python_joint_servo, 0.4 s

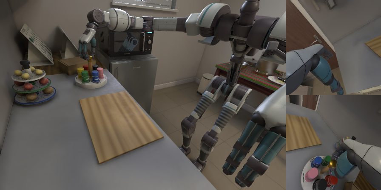R joints 79 77 -48 85 96 -62 -25, 724 -599 1006, -1 0 -100, 89 45 -1, 29, tips 21 32 153, 30 81 155, 5 81 155. L joints 82 60 -42 115 56 -86 42, 721 318 1079, 0 0 -100, -100 0 0, 119, tips 22 14 152, 30 -130 154, 6 -130 154. Torso joints 456. Base. Camera 1029 312 1311, -56 -63 -53, -78 61 10
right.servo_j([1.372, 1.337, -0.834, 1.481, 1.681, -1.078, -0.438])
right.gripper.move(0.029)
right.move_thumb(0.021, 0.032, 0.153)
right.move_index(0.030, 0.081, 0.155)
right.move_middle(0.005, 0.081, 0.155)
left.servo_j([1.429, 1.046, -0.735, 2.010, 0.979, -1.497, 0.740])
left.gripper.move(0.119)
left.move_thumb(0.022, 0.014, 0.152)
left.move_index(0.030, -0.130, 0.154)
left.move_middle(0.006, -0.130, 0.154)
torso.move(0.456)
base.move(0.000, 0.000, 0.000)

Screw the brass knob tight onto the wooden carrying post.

right.servo_j([1.354, 1.390, -0.868, 1.684, 1.197, -1.038, 0.465])
right.gripper.move(0.014)
right.move_thumb(0.022, 0.047, 0.150)
right.move_index(0.029, 0.071, 0.152)
right.move_middle(0.006, 0.074, 0.152)
